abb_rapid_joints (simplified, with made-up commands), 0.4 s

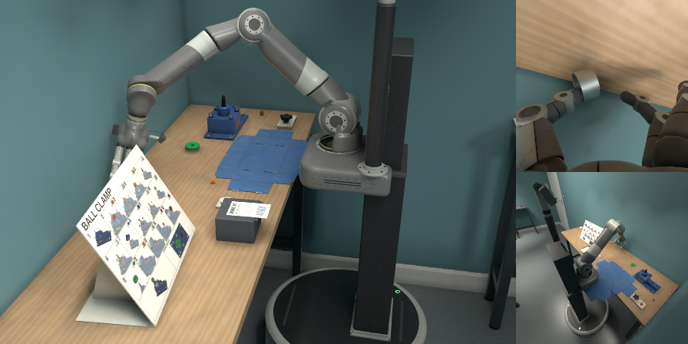R joints 5 42 34 86 -46 52 -83, 721 211 62, 26 8 -96, -31 95 0, 64, tips 0 -45 170, 30 125 157, 0 43 172, -30 125 157. Torso joints 665. Base. Camera -110 1823 953, 21 -87 -45, -97 -23 -1
MoveAbsJ [5.1,42.2,33.9,85.9,-46.1,52.0,-82.5], v10, fine, tool0;
g_MoveTo 64.4;
Set_thumb [0.0,-45.1,169.7];
Set_index [30.3,124.6,156.7];
Set_middle [0.0,42.6,172.1];
Set_ring [-30.3,124.7,156.8];
Set_torso [665.3];
Set_base [0.0,0.0,0.0];

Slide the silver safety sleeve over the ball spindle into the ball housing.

MoveAbsJ [4.5,42.2,33.8,85.8,-46.2,52.1,-82.1], v20, fine, tool0;
Set_thumb [0.0,-44.3,170.1];
Set_index [30.3,124.9,156.4];
Set_middle [0.0,42.5,172.3];
Set_ring [-30.3,124.2,157.3];
Set_base [0.1,0.0,0.0];
